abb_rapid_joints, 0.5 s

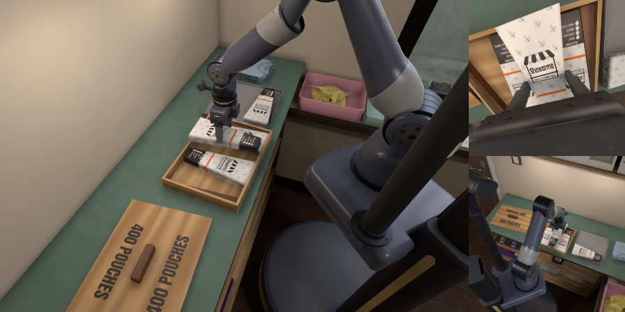R joints -41 48 87 0 45 -5, 415 305 874, 0 0 -100, 72 -70 0, 73. Torso joints 536. Base. Camera -203 573 1493, 60 -30 -74, -42 -91 2
MoveAbsJ [-40.6,48.1,86.8,-0.1,45.3,-5.0], vmax, fine, tool0;
g_MoveTo 72.7;
Set_torso [535.8];
Set_base [0.0,0.0,0.0];

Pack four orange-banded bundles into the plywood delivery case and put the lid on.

MoveAbsJ [-41.3,49.0,87.3,0.4,44.1,-2.0], vmax, fine, tool0;
g_MoveTo 67.2;
Set_base [0.1,0.0,0.0];
